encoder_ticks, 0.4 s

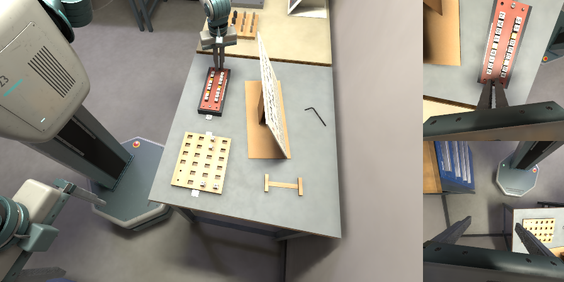R joints 101 57 -77 138 -69 101 -97, 393 -260 1074, 0 0 -100, 0 100 0, 128. L joints 65 83 -79 124 80 -80 164, 416 466 851, 0 0 -100, -85 -53 0, 9. Torso joints 687. Base. Camera 677 -181 1540, -21 40 -89, 93 37 -5
3200,2702,1177,3617,1267,3192,946,128,2782,2997,1155,3464,2956,1135,3911,9,687,0,0,2048

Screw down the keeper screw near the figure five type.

3200,2701,1177,3616,1267,3192,946,128,2777,2998,1160,3461,2958,1138,3511,0,687,0,0,2048
